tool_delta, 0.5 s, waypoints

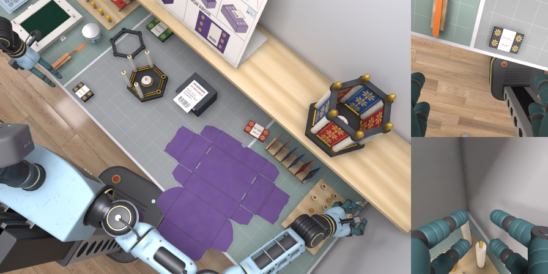R 461 978 32, 84 50 19, 22 0 -97, 22, tips 19 -19 131, 19 19 131, -19 19 131, -19 -19 131. L -572 964 516, 0 100 0, 87 0 -50, 112, tips 19 66 131, 19 -66 131, -19 -66 131, -19 66 131. Base. Camera 1154, 0 96 28, 100 0 0

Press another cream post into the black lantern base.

R492500515500500500489t500504499i500495499m500494499r500505499 L500500500500500500500 B500500500
